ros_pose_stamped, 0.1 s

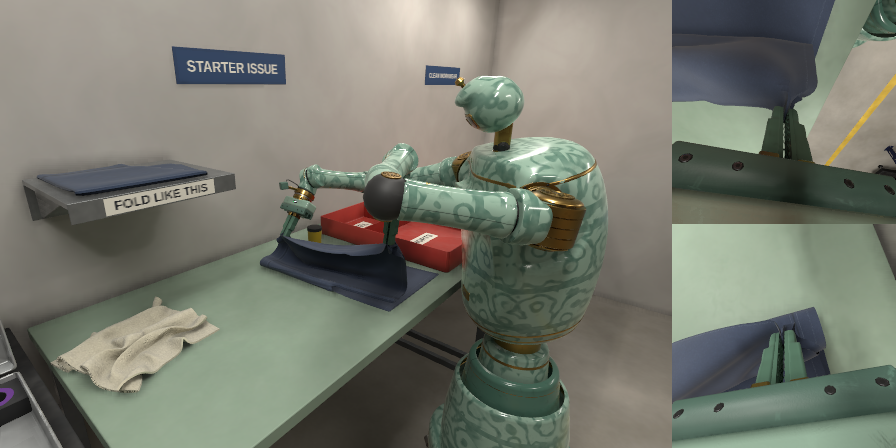R 680 -227 111, 41 47 -78, 75 -66 0, 4. L 370 -20 171, 11 14 -98, -76 65 1, 4. Base. Camera 490 967 554, 2 -95 -32, -100 -2 -1
right_pose: {position: {x: 0.6804, y: -0.2274, z: 0.1110}, orientation: {x: -0.859, y: -0.392, z: -0.302, w: 0.136}}
right_gripper: {position: 0.0043}
left_pose: {position: {x: 0.3699, y: -0.0198, z: 0.1712}, orientation: {x: -0.418, y: 0.904, z: 0.041, w: 0.083}}
left_gripper: {position: 0.0042}
base: {forward: 0.0000, left: 0.0000, turn_left: 0.000}

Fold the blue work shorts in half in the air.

right_pose: {position: {x: 0.6762, y: -0.2341, z: 0.1013}, orientation: {x: -0.856, y: -0.391, z: -0.309, w: 0.139}}
right_gripper: {position: 0.0000}
left_pose: {position: {x: 0.3586, y: -0.0339, z: 0.1514}, orientation: {x: -0.418, y: 0.903, z: 0.044, w: 0.088}}
left_gripper: {position: 0.0065}
base: {forward: -0.0001, left: -0.0001, turn_left: 0.000}
